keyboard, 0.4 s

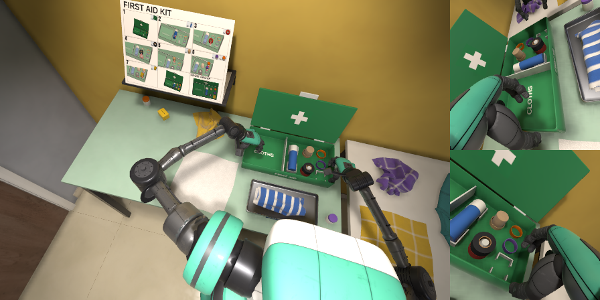R 517 890 395, 2 100 6, 26 -6 96, 62, tips 15 9 125, 24 86 126, 6 85 125, -10 40 66, -21 39 60. L 156 874 485, 0 100 1, -98 1 -20, 61, tips 15 -9 125, 24 -85 125, 7 -84 126, -10 -40 66, -22 -39 59. Base. Camera 1019, 5 87 48, 100 -5 0

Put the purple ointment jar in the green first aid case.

R> d9 f4 s66 k1 q1
